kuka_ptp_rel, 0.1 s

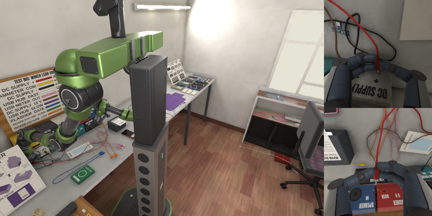R joints -14 -12 123 -43 -108 -75, 418 -221 955, 29 0 -96, 16 99 5, 4, tips 0 -14 128, 12 7 131, -12 7 131. L joints -4 29 54 -29 -71 -98, 665 199 840, 3 -20 -98, 37 91 -18, 4, tips 0 11 127, 12 -11 130, -12 -10 131. Torso joints 717. Base. Camera -409 699 1757, 28 -82 -50, -94 -33 2

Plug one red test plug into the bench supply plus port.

R: GRIP(0.0)
L: PTP_REL {A1 -0.04, A2 0.61, A3 -1.01, A4 -0.07, A5 0.32, A6 0.23}
L: GRIP(0.0)
L: SET_thumb({thumb_x 0.0, thumb_y -1.1, thumb_z -1.0})
L: SET_index({index_x 0.0, index_y 2.2, index_z -0.9})
L: SET_middle({middle_x 0.0, middle_y 1.1, middle_z 0.0})
